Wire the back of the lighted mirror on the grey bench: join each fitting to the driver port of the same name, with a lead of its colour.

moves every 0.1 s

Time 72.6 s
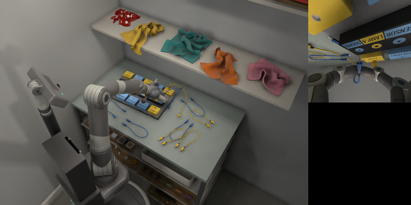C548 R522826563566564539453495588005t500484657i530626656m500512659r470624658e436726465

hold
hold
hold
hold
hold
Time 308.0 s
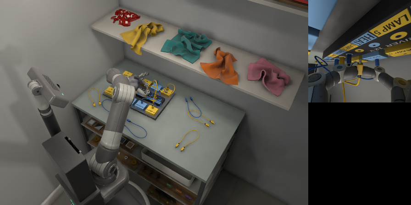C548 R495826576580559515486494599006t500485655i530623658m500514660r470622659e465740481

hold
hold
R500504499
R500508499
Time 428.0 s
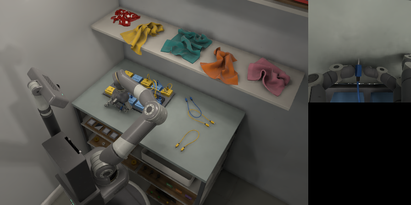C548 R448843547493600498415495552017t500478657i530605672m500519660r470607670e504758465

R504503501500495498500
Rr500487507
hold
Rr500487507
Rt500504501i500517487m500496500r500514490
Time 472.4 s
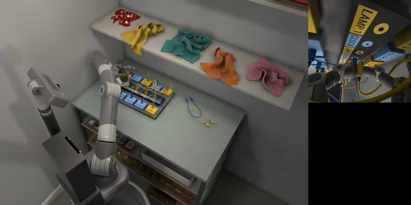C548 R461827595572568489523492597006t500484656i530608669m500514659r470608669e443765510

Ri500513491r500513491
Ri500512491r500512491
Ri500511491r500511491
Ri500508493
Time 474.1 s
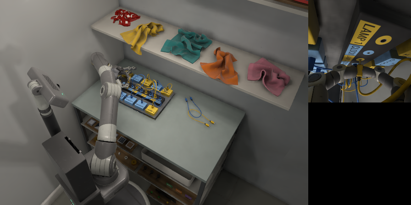C548 R460831595572568489523492597006t500484656i530623659m500514659r470625656e443767511

R500502500
R499502500
R499503500
hold
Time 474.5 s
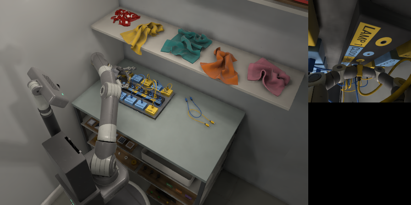C548 R460831595572568489523491597006t500484656i530623659m500514659r470625656e443767511

R498503501
R498503501
R498504502500500501500
hold
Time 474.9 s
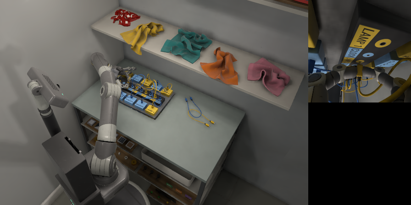C548 R460832596572569489523491597006t500484656i530623659m500513659r470625656e443768512

Ri500505496r500501499
hold
Ri500504496
R500502500
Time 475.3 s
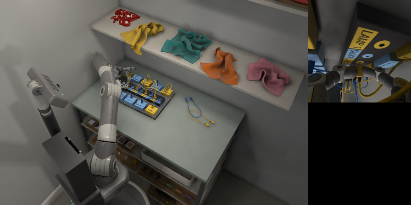C548 R460832596572569489523491597006t500484656i530627655m500513659r470626655e443768512

Ri500501500
Ri500499501
hold
hold
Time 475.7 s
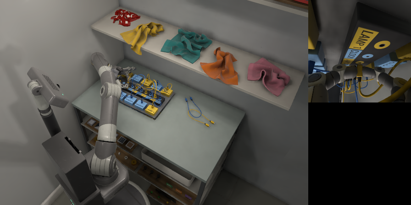C548 R460832596572569489523491597006t500484656i530626656m500513659r470626655e443768512

hold
hold
hold
hold
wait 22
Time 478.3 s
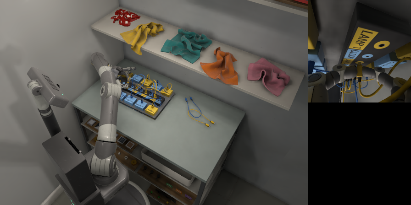C548 R460832596572569489523491597006t500484657i530625657m500513659r470626655e443768512

R500502500
R499503500
hold
R500504500i500504496
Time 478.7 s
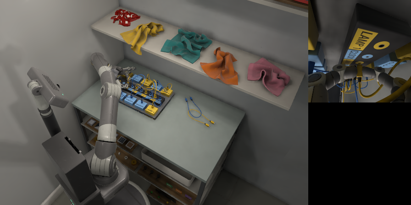C548 R459832596572569489523491597006t500484657i530625657m500513659r470626655e443768512

R500504500
Ri500504496m500487493
Ri500504496
Ri500504496
Rt500495501i500497502m500504501r500498502
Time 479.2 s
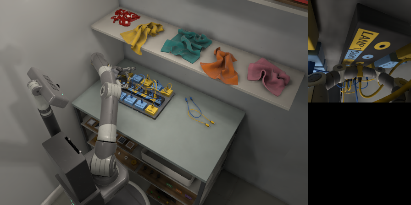C548 R459832596572569489523491597006t500485656i530629653m500514659r470626655e443768512

R500502500t500494502i500496504
R500500500t500494502m500504501
Rt500495502i500497503m500503501
R501498500500500501500t500499501i500498502m500501501
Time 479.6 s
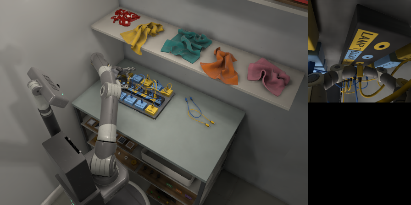C548 R459832596572569489523491597016t500479658i530626655m500518660r470625657e443768512

R501495500502499511500t500501500i500497502m500499500
R502491500504498522500i500499501e539487487
R503487501505498527500i500499500e546488484
R501488502504498526500i500501499e543492484
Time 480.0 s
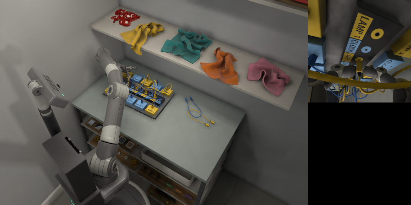C548 R460829596551586495523492597015t500480658i530624657m500518660r470624657e456763507

R499492501503499517500e527496490
R500497500
hold
hold
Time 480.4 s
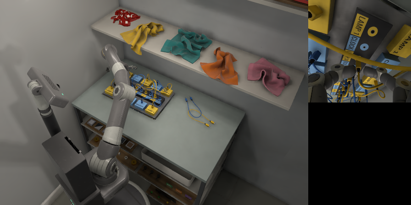C548 R459828597538592498523493597014t500480658i530625656m500518660r470624657e462762504

hold
hold
hold
R501500499t500505500m500495500
R502500499
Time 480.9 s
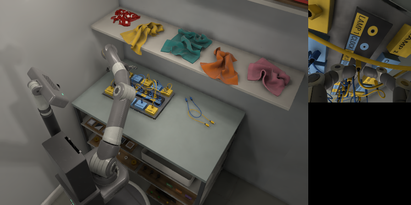C548 R459828596538592497524493597013t500481658i530625656m500517660r470624657e463762504

Rm500495500
Rt500504500m500495500
Rt500499500m500495500
Rt500503498i500499501m500494497
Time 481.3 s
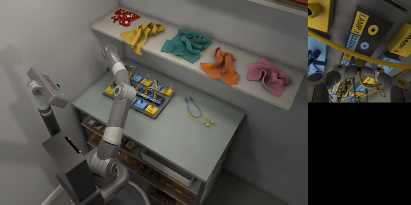C548 R459827596538592498524493597005t500484659i530625656m500512661r470624657e463762504

Rt500511493i500494505m500482489r500495504
Rt500519488i500493506m500473480r500493506
Rt500521486i500492506m500470477r500493506
R499501501i500492506r500492506
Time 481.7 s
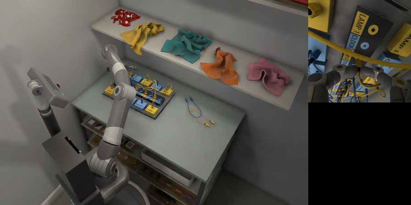C548 R459827596538592497524493597005t500484659i530619662m500512661r470619662e463762504

R500503501t500521486i500492506r500492506
R500506501i500492505r500492506
R501509501i500492505r500492505
R501511501i500492505m500469477r500492505
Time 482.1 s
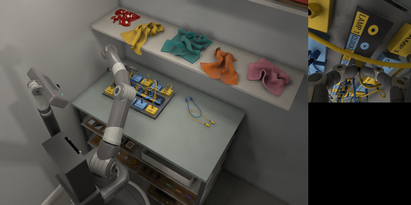C548 R459828596538592498524493597005t500484658i530609669m500512661r470609669e463762504

R501514501i500492505r500493504
R501516501i500492505r500493504
R502516500i500491504
R503516500
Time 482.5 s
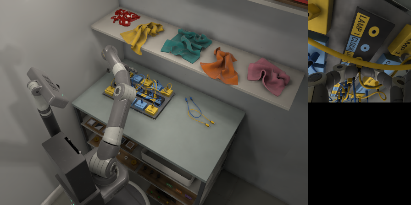C548 R459829596538592498524492597005t500484658i530599674m500512660r470601674e463763504

R503516501i500495502r500497501
hold
Rr500497501
Rr500496501
R502514501
R501508500
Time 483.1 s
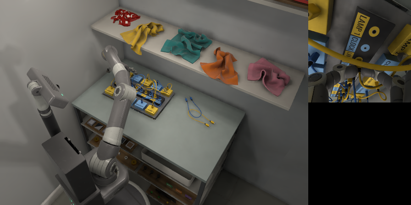C548 R459829596538592498524492597005t500484658i530595676m500512660r470594676e464763504

R501501500
R500499500
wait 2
Rr500501500
R501498500500499500500t500515490i500508496m500477484r500509496
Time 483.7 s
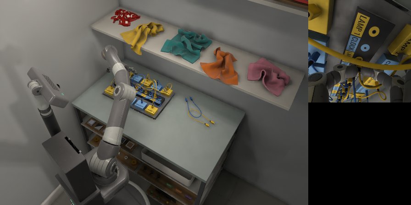C548 R459829596538592497524493597004t500484659i530595676m500512661r470594676e463762504

R500495499499499497500t500503497i500517491m500494494r500520489
R500489497499499494500t500494500i500523487m500507499r500523486
R497477492499495491500t500493500i500517489m500509499r500519487
R495465485498490489500t500492500i500514489m500511501r500512491e489476485
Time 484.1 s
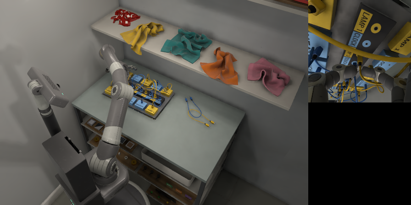C548 R459826595544590497521493598008t500483658i530615665m500514659r470614665e459759503

R493456479499484489500t500496500i500505496m500507500r500508494e496467473
R493448475500480491500i500504496e501459461
R494449470500481495500i500505496m500499500e505460455
R499455469500486499500i500504496m500498500e507466455
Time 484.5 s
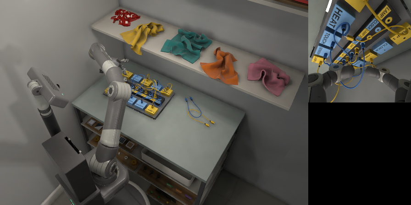C548 R456803584556582512491492599022t500477658i530621660m500523660r470625657e459742487

R510466467499497505500e510475461
R520476464498509511500m500498500e513484468
R530486463498520517500e519490472
R536492462500526521500
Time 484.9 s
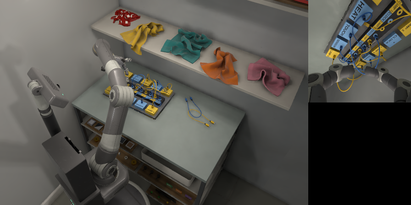C548 R463791568544589507501492600020t500477658i530624657m500520660r470625657e465734470

R538493461502529522500e515489464
R538493460504529521500e501484458
R535493462506528520500e489480455
R534494464508527519500e478480457
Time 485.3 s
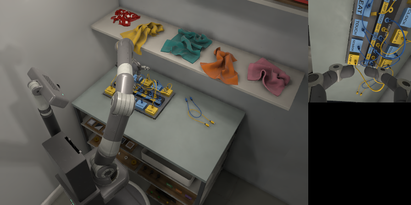C548 R478788551516599501544492590020t500477658i530625657m500520660r470625657e466726452

R536497466509526516500e469483463
R537502468510527514500e469488471
R538515477509527510500
R540529486506526506500
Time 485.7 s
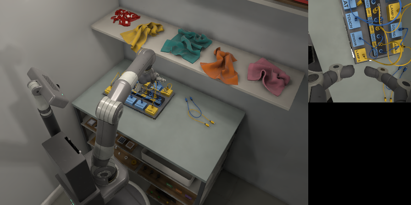C548 R494790537499599514577493563020t500477658i530625657m500520660r470625657e454721439

R541539494503525503500
R541544497501525501500
R541547499501525500500
R541548500501524499500
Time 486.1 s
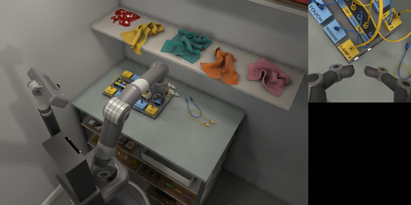C548 R513809535501599517596494528020t500477658i530625657m500520660r470625657e463723440

R541543504501520499500
R541538511500515498500
R542530522498506498500
R543522532497498497500
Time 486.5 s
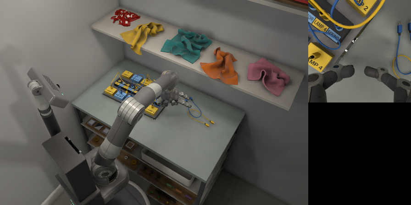C548 R531826539505599515600494506020t500477658i530625657m500520660r470625657e479731447

R544518539496493497500e542537537
R542515541496491497500e537542542
R539513539496491497500e528544543
R535511536497491496500
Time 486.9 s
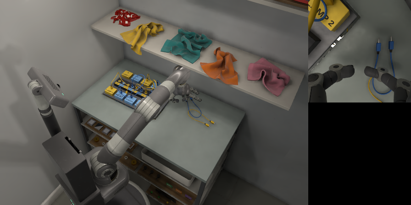C548 R549832553506599510598492516020t500477658i530625657m500520660r470625657e496749465

R530509531497492496500
R523508523498494497500
R514505516499496498500
R506501508
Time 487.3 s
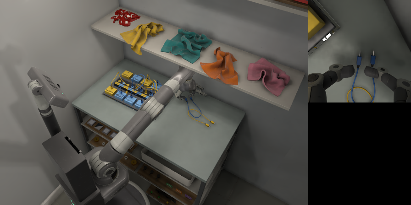C548 R561836565509599506596490527020t500477658i530625657m500520660r470625657e500764479

hold
hold
R494497494
R486496486
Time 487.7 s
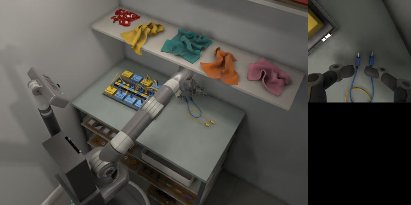C548 R561836565510599506596489527020t500477658i530625657m500520660r470625657e500763478

R475492475501499501500
R467489467502498502500
R461487461502498502500e483456453
R458487458501498503500
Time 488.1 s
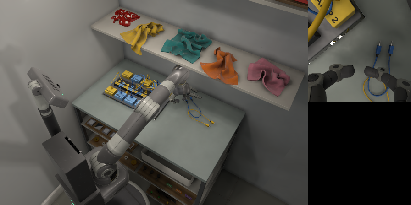C548 R547832552508599509595489529020t500477658i530625657m500520660r470625657e493745461

R457487457501498503500
R457486457501498503500
R457481463500496503500
R459476471499493502500
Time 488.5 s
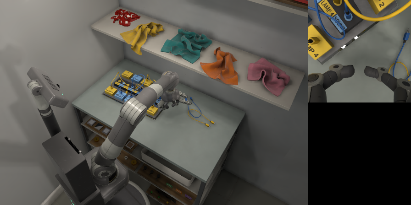C548 R530827536506599511594491531020t500477658i530625657m500520660r470625657e477729444

R460467483498489501500
R461458494496486500500
R461453502495484500500
R462450505495482499500
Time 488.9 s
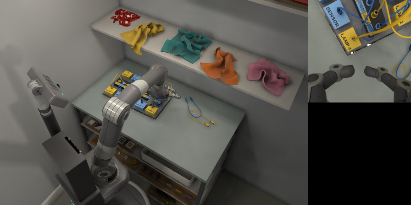C548 R510809530505600508586492551020t500477658i530625657m500520660r470625657e459722439

R462452507495481498500
R462456509495480497500e489498501
R464470515496477497500
R467486522496474497500
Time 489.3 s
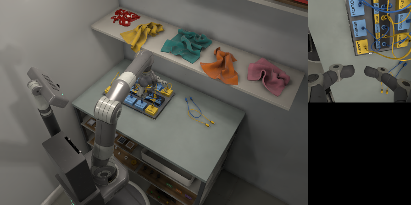C548 R496792533508600504569492572020t500477658i530625657m500520660r470625657e452721439

R468503531496470497500
R469516537497466496500
R470522538499465495500
R469523538500465495500
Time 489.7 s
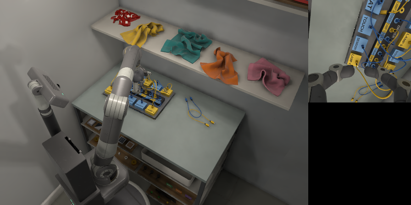C548 R480796549513599504521493598020t500477658i530625657m500520660r470625657e461724448

R469523538500465495500
R470523538501466496500e517514527
R470522538502466496500e515515526
R471522538503465495500e512515525
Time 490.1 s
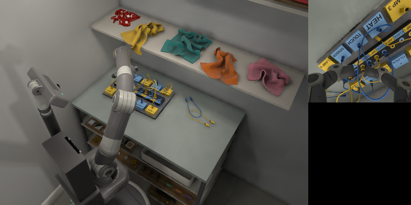C548 R467807566516598511468494595020t500477658i530625657m500520660r470625657e469730461

R470523538504465496500e511516525
R471523537504465497500e511517524
R475523533504468498500e513518522
R480525527503473501500
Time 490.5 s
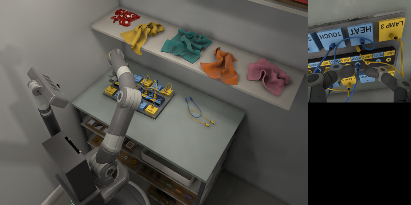C548 R455817582512597523425494566020t500477658i530625657m500520660r470625657e473738472

R492527512501483507500
R504529497498494511500
R511523489496501512500
R511517488496503510500
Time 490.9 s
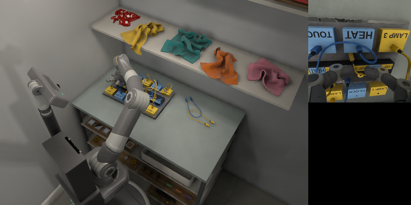C548 R453829583496598521417485554020t500477658i530625657m500520660r470625657e483746475

R508509492498503506500
hold
hold
hold
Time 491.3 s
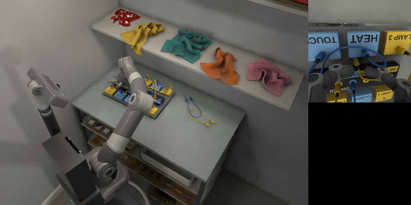C548 R455831581491598520420481557020t500477658i530625657m500520660r470625657e486747474

hold
R500500500
R500502500499500500500
R500505500497499501500
R500509500496498503500
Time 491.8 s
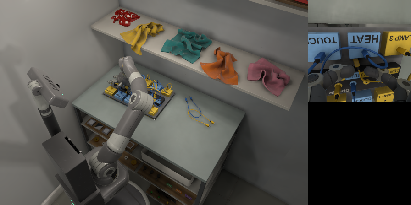C548 R455833581490598517420482556020t500477658i530625656m500520660r470625657e486748475

R501514499494498504500
R501516498493498504500i500499501
R500514500494499503500
R499509500496499501500i500498502
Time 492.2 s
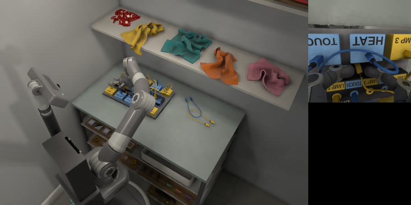C548 R455838581483598508420481556020t500477658i530626655m500520660r470625657e489754480

hold
R500502499i500497503
R500502499500500499500i500496504
hold
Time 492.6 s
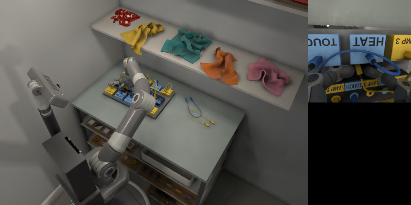C548 R455838581482598508420481556020t500477658i530627654m500520660r470625657e489754480

Ri500495505
R500502500500499499500t500505500i500497503m500495500
R500503499501498500500
R500504498501498500500t500505500i500497503m500495500
